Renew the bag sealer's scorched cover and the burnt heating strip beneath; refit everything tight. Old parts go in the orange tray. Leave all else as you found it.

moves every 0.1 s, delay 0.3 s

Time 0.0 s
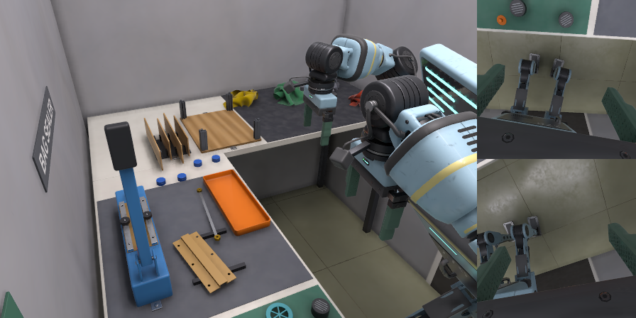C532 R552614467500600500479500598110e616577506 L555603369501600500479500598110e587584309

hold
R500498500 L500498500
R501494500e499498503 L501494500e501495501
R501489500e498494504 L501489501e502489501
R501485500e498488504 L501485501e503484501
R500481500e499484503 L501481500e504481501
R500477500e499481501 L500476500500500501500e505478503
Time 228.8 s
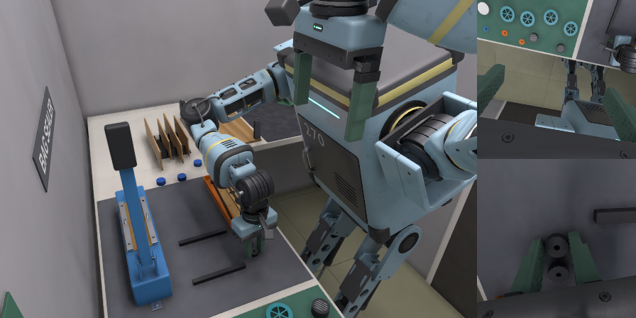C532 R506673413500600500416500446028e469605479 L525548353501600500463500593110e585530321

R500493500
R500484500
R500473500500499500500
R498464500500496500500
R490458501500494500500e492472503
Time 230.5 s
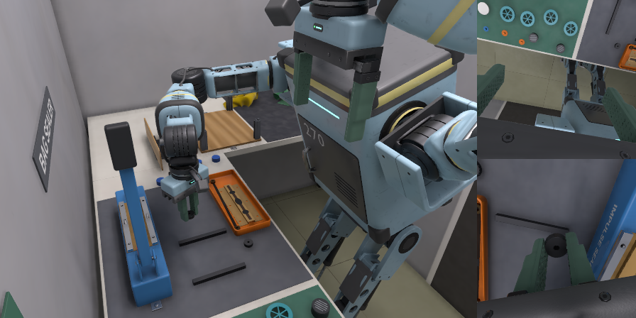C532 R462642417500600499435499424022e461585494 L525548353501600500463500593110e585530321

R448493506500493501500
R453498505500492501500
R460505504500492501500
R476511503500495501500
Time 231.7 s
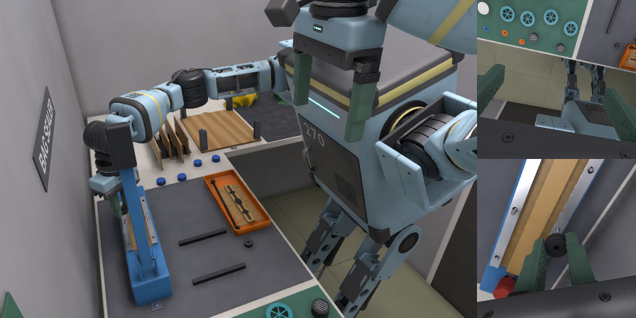C532 R421642421499600499453499411022e462584487 L525548353501600500463500593110e585530321

R500509499
R500512499
R500512500
R500511500
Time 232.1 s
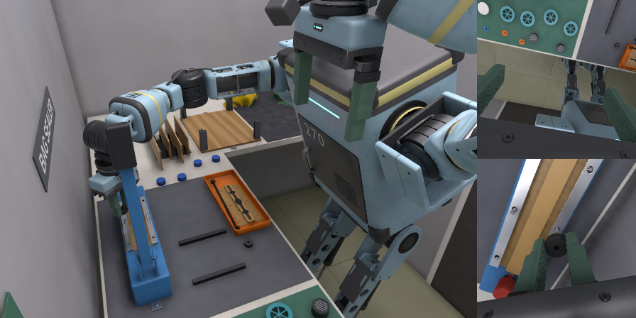C532 R421643421499600499453498412022e462585487 L525548353501600500463500593110e585530321

R500508500
hold
R500502500
hold
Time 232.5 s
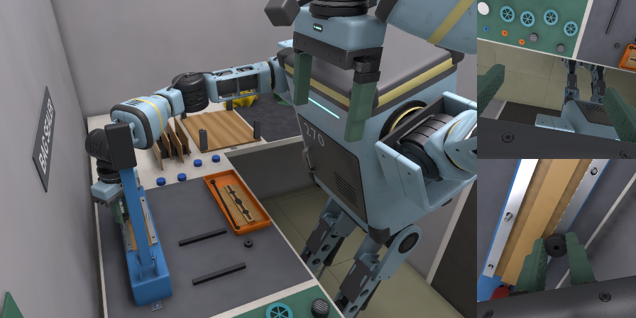C532 R421648421499600499453499412022e463587486 L525548353501600500463500593110e585530321

hold
R501504500
R501507500500503500500
R500505500500519500500
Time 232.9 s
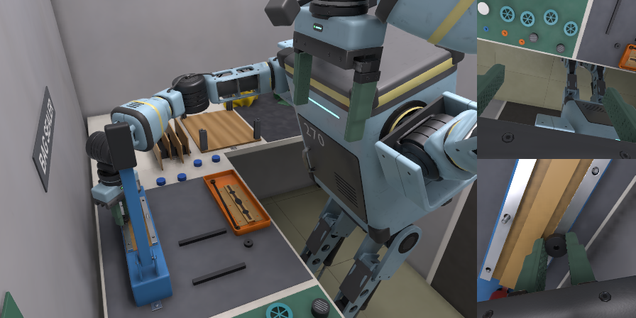C532 R421649421499600499453498412022e463588486 L525548353501600500463500593110e585530321

R500503500500536500500
R500503500500544500500e500500500
R500503500500543500500
R501503500500527500500
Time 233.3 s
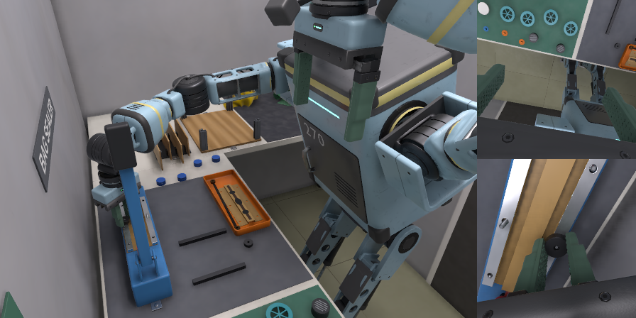C532 R421651421499600499443498418022e463589486 L525548353501600500463500593110e585530321

hold
hold
hold
R501503500500500500510
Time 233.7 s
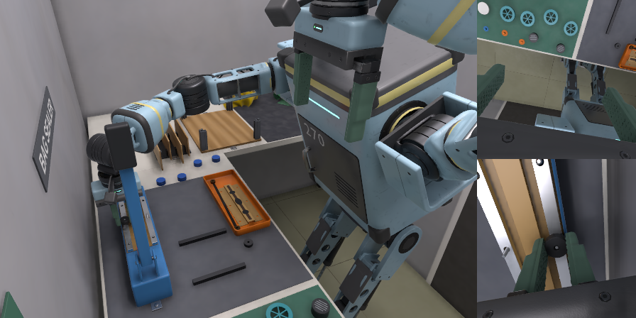C532 R421651421499600499408499460022e463589485 L525548353501600500463500593110e585530321

R501503500500500500505
hold
hold
R502498496499498500500
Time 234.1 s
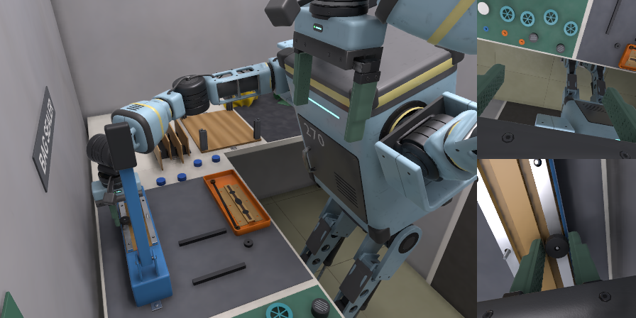C532 R421651421499600500408499461032e463589485 L525548353501600500463500593110e585530321

R508498490500495500500
R505499497500492500500
R495499515500491500500
R487500523500491500500
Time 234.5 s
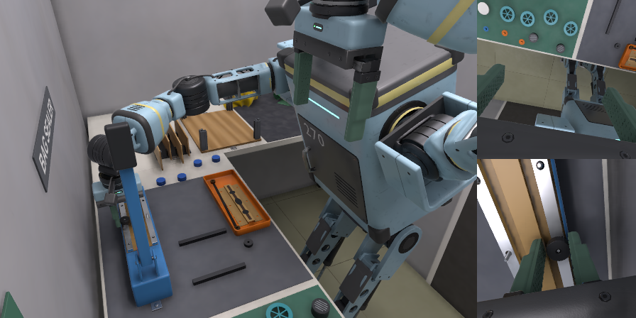C532 R421651420499600499408498460027e463589485 L525548353501600500463500593110e585530321

R488500513501491499500
R497500493500491499500
R510500476500491500500
R517500477500491501500
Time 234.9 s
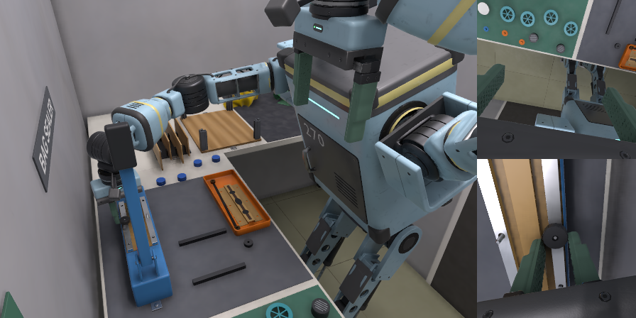C532 R420651423498600499414498449027e462589489 L525548353501600500463500593110e585530321

R514500490500491501500e499496501
R501500509500491500500
R486500523500491500500
R481501520500491499500
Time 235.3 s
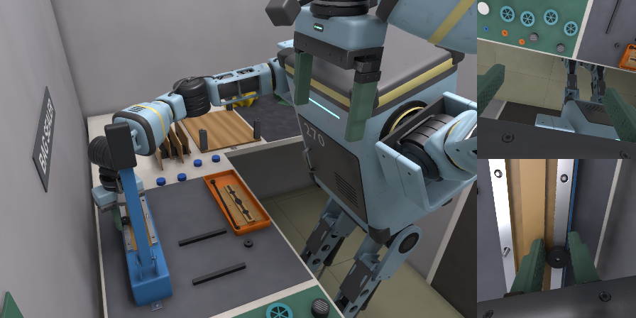C532 R424651417499600499423498436027e464590483 L525548353501600500463500593110e585530321

R485501507500492499500
R500501491500491500500
R517500480500491501500
R522500482500491500500
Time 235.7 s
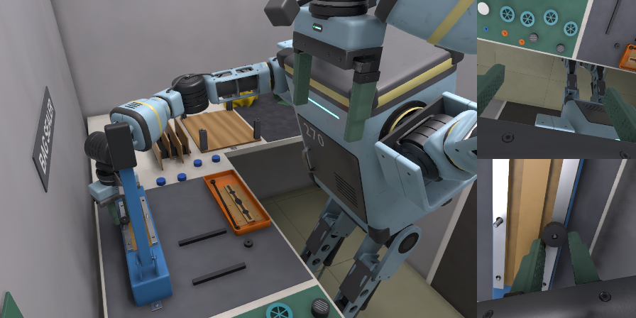C532 R419651423499600499432498427027e462589487 L525548353501600500463500593110e585530321

R516500495500491500500
R500500508500491500500
R481500517500491500500
R476500514500493500500
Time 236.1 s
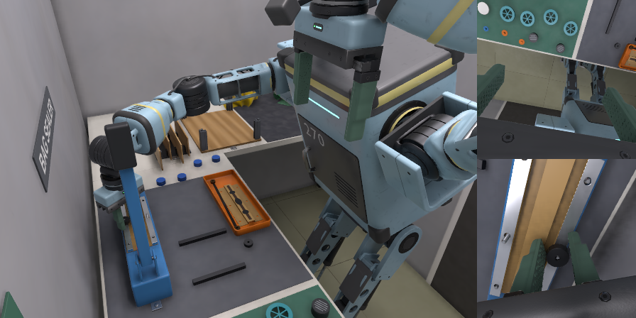C532 R424651418499600499444499417027e463589484 L525548353501600500463500593110e585530321

R483500504
R501500492
R520500484e500497498
R525500486
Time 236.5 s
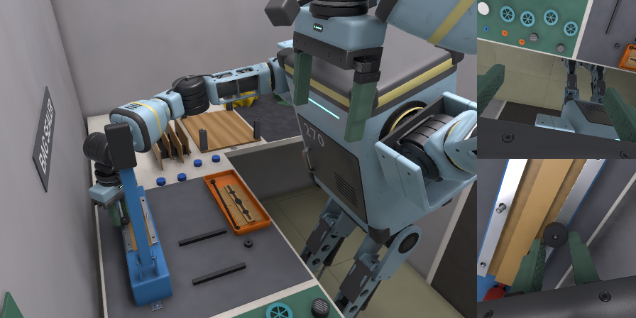C532 R418651423499600499454499411027e463589486 L525548353501600500463500593110e585530321

R517499495
R499500508
R480501516
R476501513
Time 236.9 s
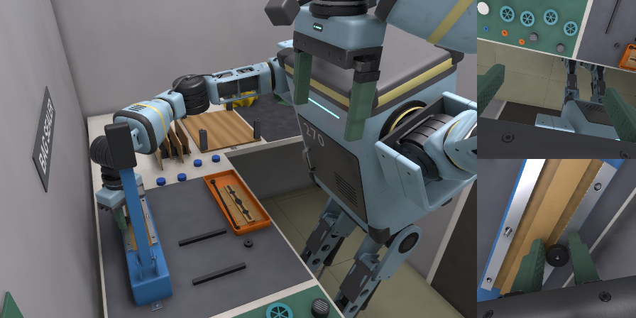C532 R423651419499600500454499411027e463589485 L525548353501600500463500593110e585530321

R484501504
R501500491
R520499484
R525499486
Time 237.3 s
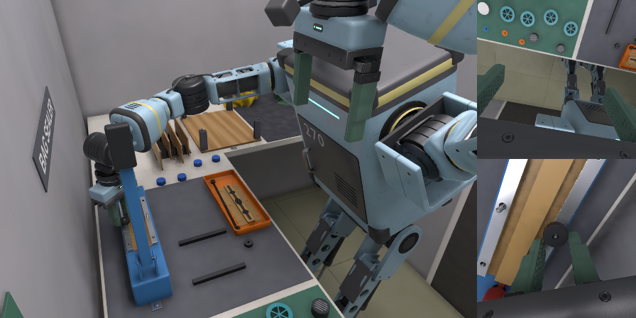C532 R417651423499600499454499411027e463589486 L525548353501600500463500593110e585530321

R516499495
R499500508
R480501516
R476500513
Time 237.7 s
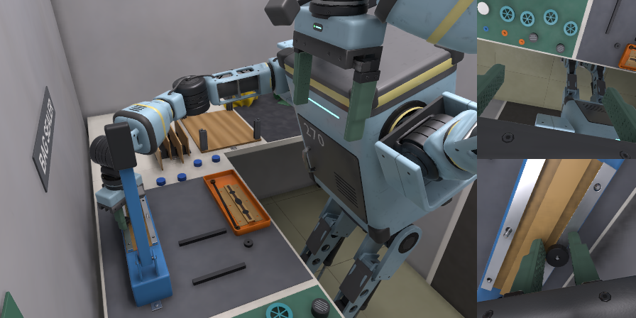C532 R424651418499600499454499411027e463589485 L525548353501600500463500593110e585530321

R486500503
R502500491e502497490
R516500485e501496496
R520500488
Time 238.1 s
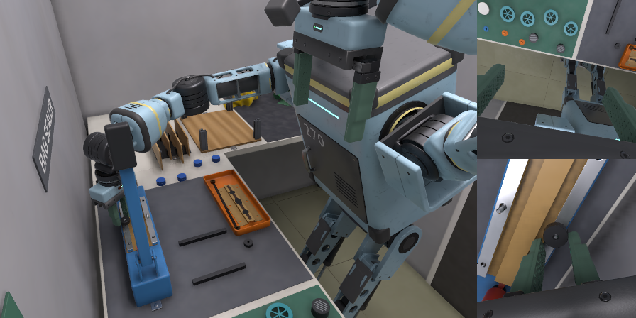C532 R418651423499600499454499411027e463589486 L525548353501600500463500593110e585530321

R514499497
R500500507
R485500513
R481501511
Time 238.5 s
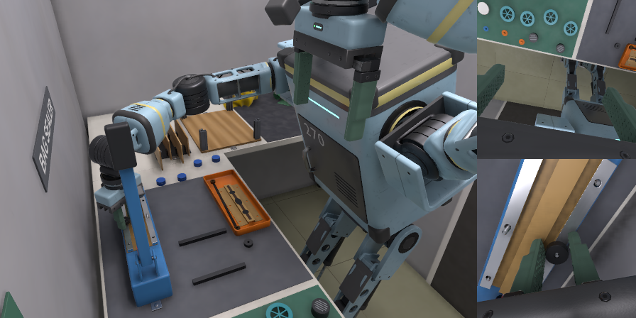C532 R424651419499600499454499411027e463589485 L525548353501600500463500593110e585530321

R487501501
R500500493
R515499487
R519499489
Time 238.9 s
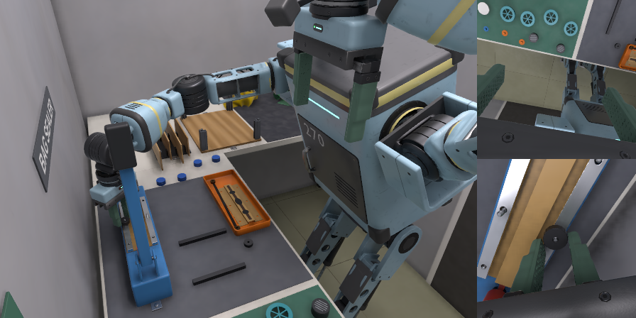C532 R418651422499600499454499411027e463589486 L525548353501600500463500593110e585530321

R514499497
R501500507
R485501513
R484501510
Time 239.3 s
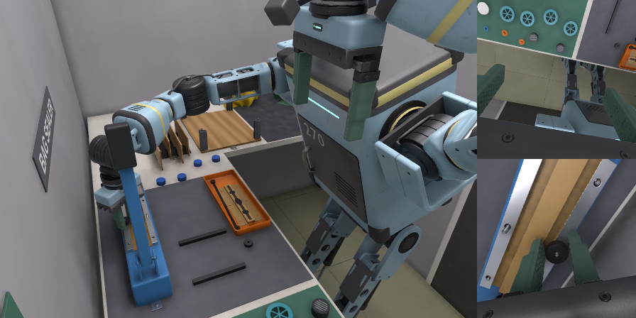C532 R423651419499600499454499411027e463589485 L525548353501600500463500593110e585530321

R496501501
R504501495
R504500496
hold
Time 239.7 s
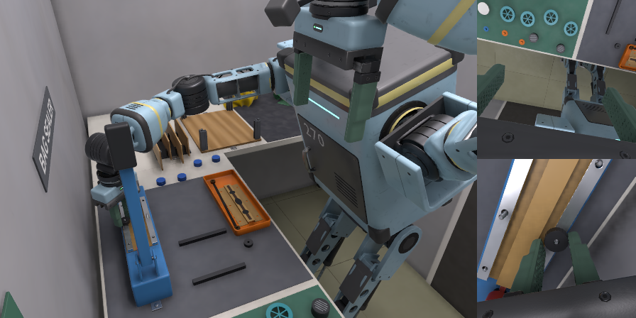C532 R420651422499600499454498411027e463589486 L525548353501600500463500593110e585530321

hold
hold
R500500500500500500473
hold
hold
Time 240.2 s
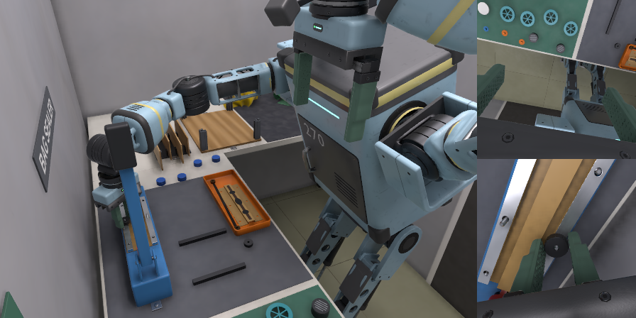C532 R421651421499600499454499411027e463589486 L525548353501600500463500593110e585530321

hold
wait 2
R500500500500517500500
R500500500500535500500e500497500
R500500500500546500500
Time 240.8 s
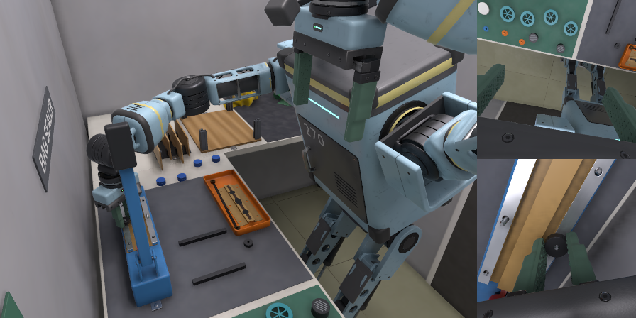C532 R421651421499600499454499411023e463589486 L525548353501600500463500593110e585530321

R500500500500552500500
R500500500500554500500
R500500500499553500500e500499500
R500500500499550500500
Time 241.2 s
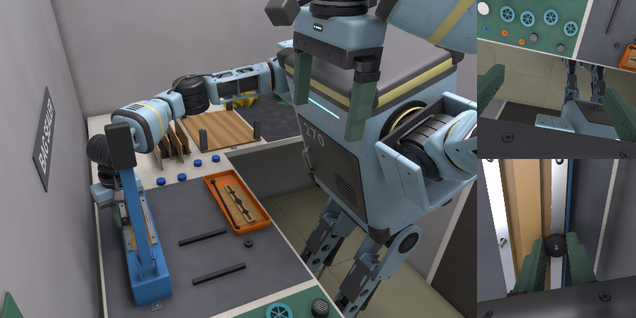C532 R421651421499600499414499449023e463589485 L525548353501600500463500593110e585530321

R500500500500542500500
R500500500500526500500
hold
hold
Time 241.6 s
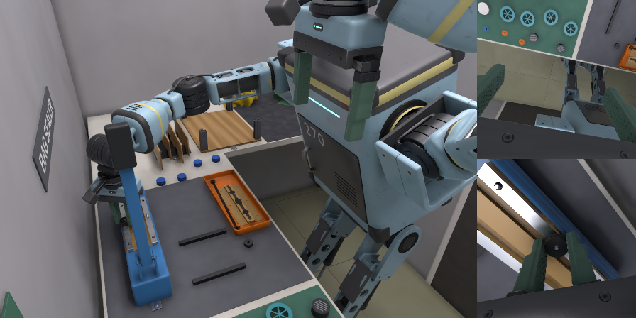C532 R421651421499600499402499520024e463589485 L525548353501600500463500593110e585530321

hold
R501500500500501500510
hold
R500500500
hold
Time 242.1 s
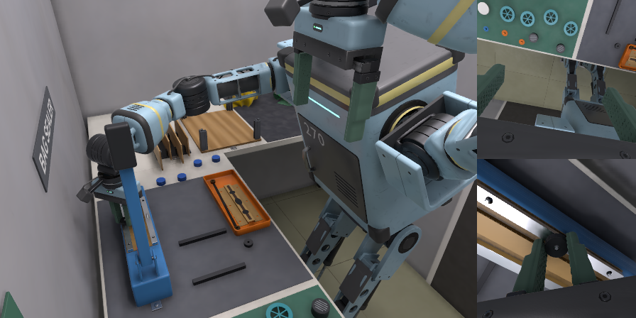C532 R421651421499600499406499534024e463590485 L525548353501600500463500593110e585530321

hold
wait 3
R500493500
R501485500500499500505
R507475500500494500500
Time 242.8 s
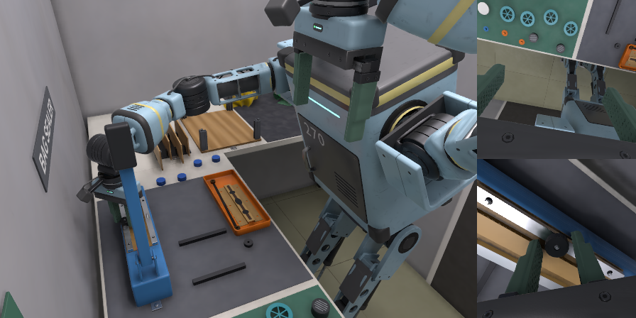C532 R421651421499600499406499535034e463590485 L525548353501600500463500593110e585530321

R517471500500488500500
R532483499500486500500e495489518
R546499499501486500500e496496520
R553507499501486499500e498503518
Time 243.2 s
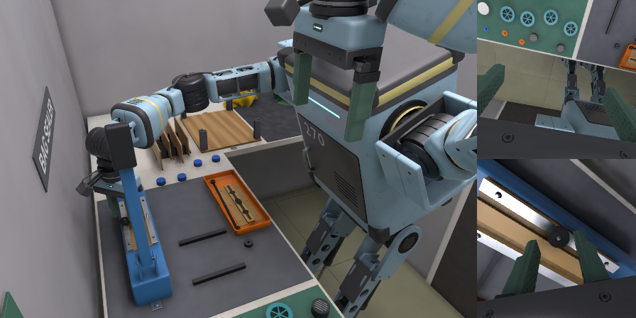C532 R422645421499600499405499531039e462587487 L525548353501600500463500593110e585530321

R553507499500486499500e499504514
R554509499500486499500e500505509
R555509499500486499500e500506505
R553508499500486500500e500505500
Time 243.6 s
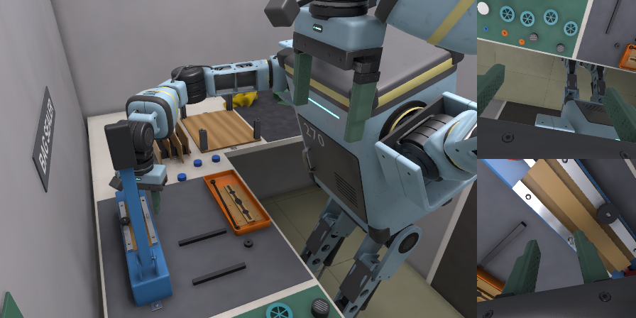C532 R441642421499600500401499510039e461585495 L525548353501600500463500593110e585530321

R554509499500486500500e501506496
R554508499500486499500e501506492
R553508499500486499500e502506488
R554511499500486499500
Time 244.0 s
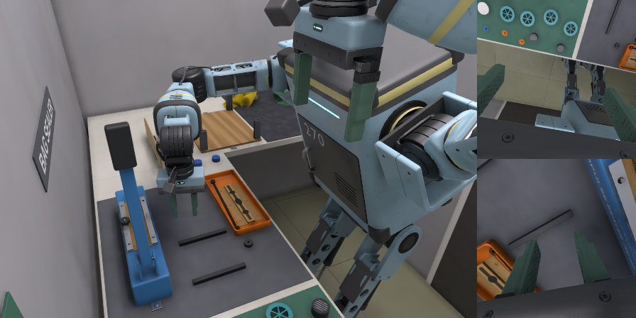C532 R462645421499600499400499491039e461587498 L525548353501600500463500593110e585530321

R551512498500485500500
R542523499501485499500
R529530500500486499500
R516527500500489500500
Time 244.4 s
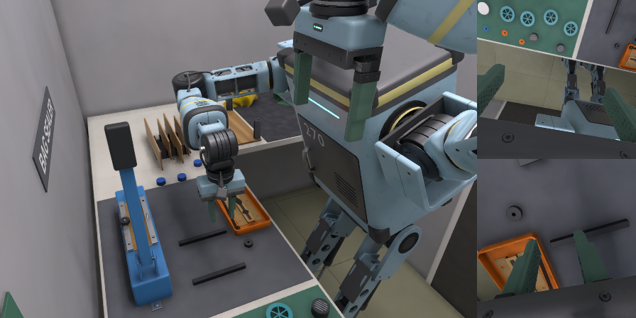C532 R486649421499600499405499470039e462590493 L525548353501600500463500593110e585530321

R506518500500494500500
R501509500500498500500
hold
R499500500
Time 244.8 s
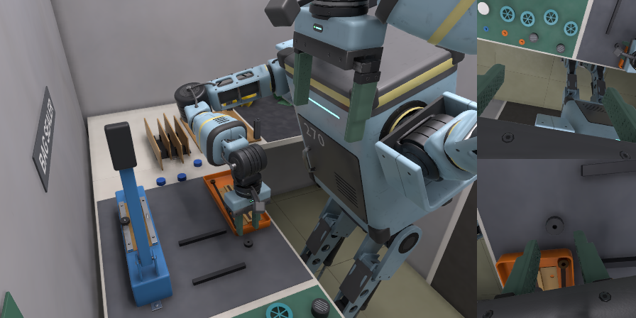C532 R502661421500600500414500448039e464597487 L525548353501600500463500593110e585530321

hold
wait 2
R500504500
R500510500
R501516500
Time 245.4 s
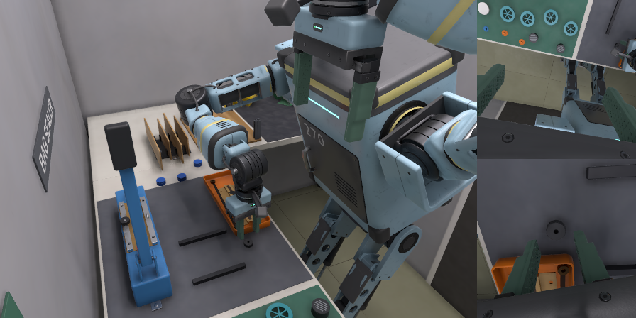C532 R503663422500600500415500447039e464598487 L525548353501600500463500593110e585530321

R501520500
R500518500
R500512500e501503499
hold
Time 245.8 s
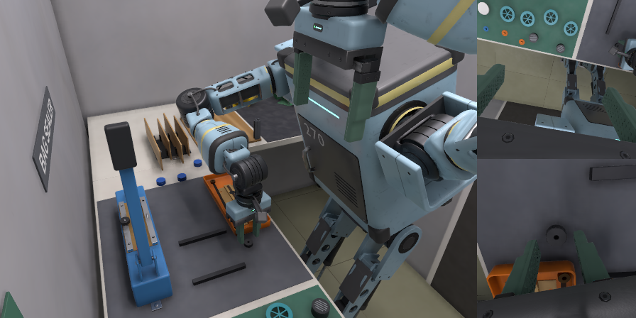C532 R503669421500600500415500447039e465600487 L525548353501600500463500593110e585530321

R500501500
hold
R500500500500500500461
R500500500
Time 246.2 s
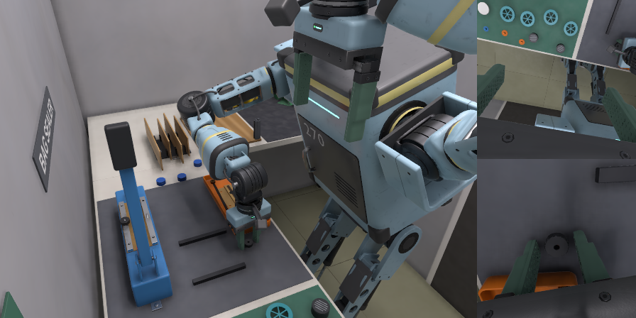C532 R503673421500600500415500447039e466603486 L525548353501600500463500593110e585530321

hold
hold
hold
hold
hold
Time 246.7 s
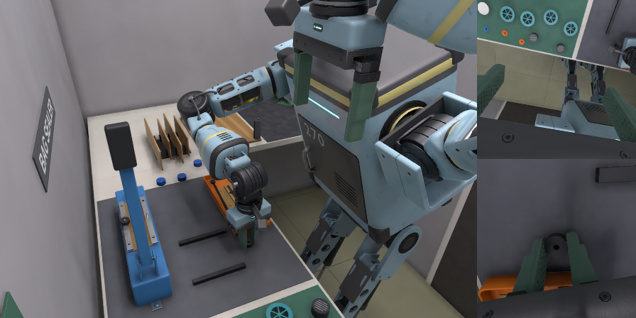C532 R503673421500600500415500447023e466603486 L525548353501600500463500593110e585530321

hold
R500494500
R500486500
R500475500500498500500
R498466500500495500500
R492459500500493500500
R483457501500491499500
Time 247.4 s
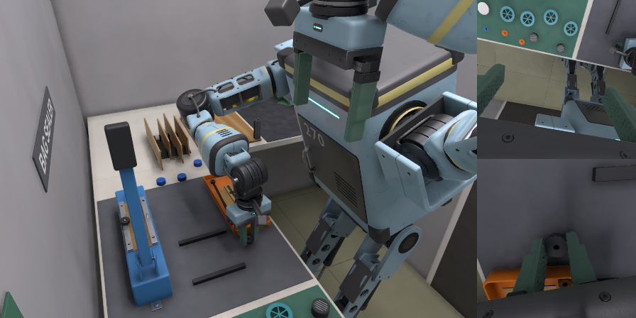C532 R503669422500600500415500447023e465601487 L525548353501600500463500593110e585530321

R470467503500491500500
R458477504500491500500
R451484505501491500500e496484520
R449488504500491500500e497487518
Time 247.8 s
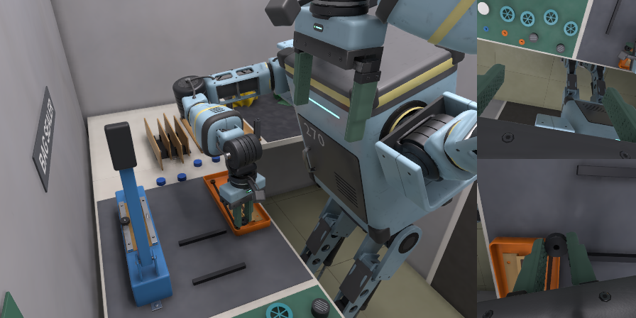C532 R497651422500600499422499437023e462591489 L525548353501600500463500593110e585530321

R450491504500492500500e498491515
R450492505500492501500
R449490505500491501500
R450491505500492501500
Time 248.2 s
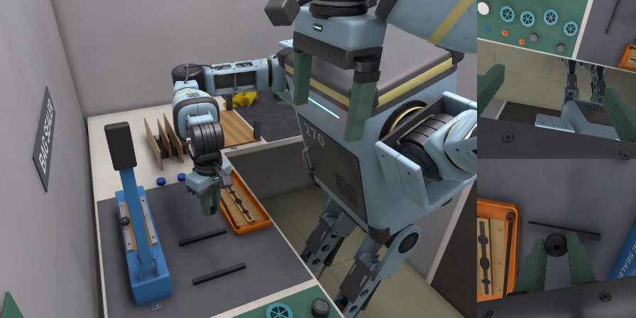C532 R476644423500600500432500427023e460584497 L525548353501600500463500593110e585530321

R450491505500492501500
R451492505500491500500
R455497504500492500500
R462503503500492501500e501498494
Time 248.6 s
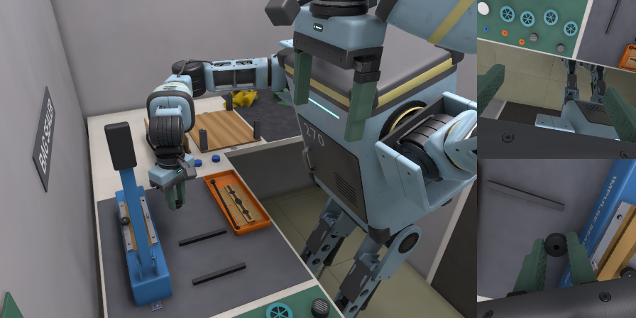C532 R454640425499600499441499419023e460582501 L525548353501600500463500593110e585530321

R478509502500494501500
R491511501500496501500
R498509500
hold
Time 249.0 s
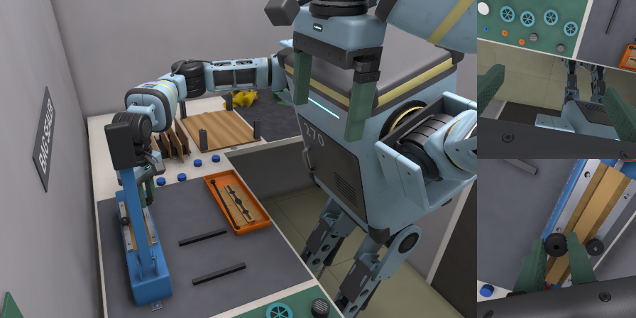C532 R437639426500600499451499413023e460582499 L525548353501600500463500593110e585530321

hold
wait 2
R501505500
R502509501
R502512501
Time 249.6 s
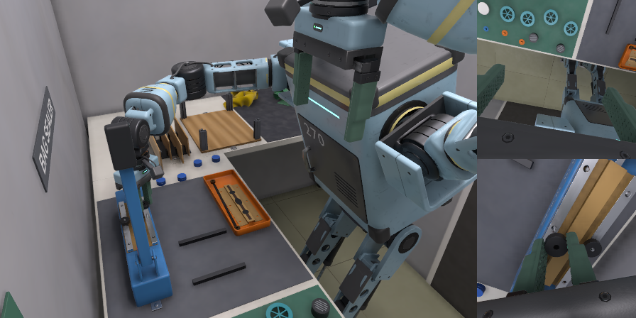C532 R434642426499600499454499411023e460583499 L525548353501600500463500593110e585530321

R500512500
R500511500
R500509500
R500506500
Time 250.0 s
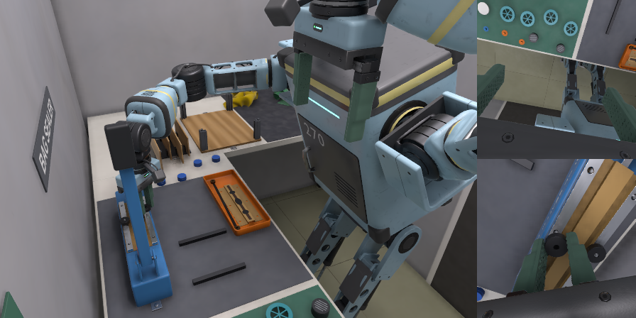C532 R435645426499600499454499411023e460585499 L525548353501600500463500593110e585530321

hold
hold
hold
hold
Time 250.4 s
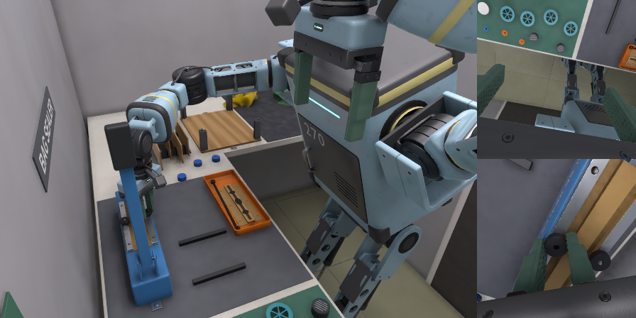C532 R435649426499600499454499411023e461587499 L525548353501600500463500593110e585530321

hold
R500504500
R500507500500503500500
R500506500500519500500
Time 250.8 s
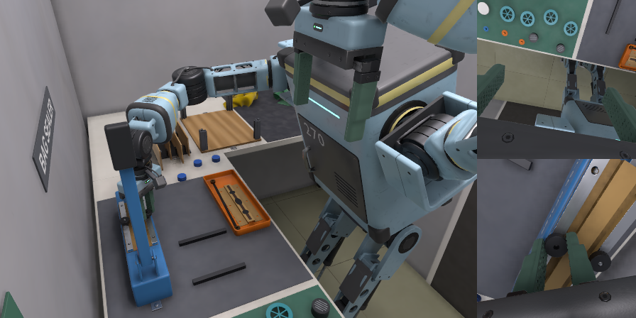C532 R435649426499600499454499411023e461587499 L525548353501600500463500593110e585530321

R501503500500537500500e500500499
R501503500500544500500
R501503500500542500500
R501503500500527500500
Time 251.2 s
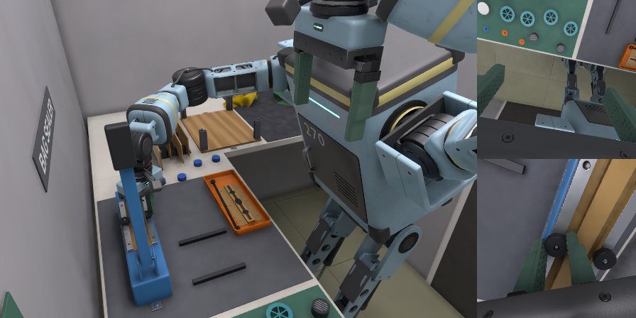C532 R435651426499600499443499418023e461588499 L525548353501600500463500593110e585530321

hold
hold
hold
R501503500500500501510
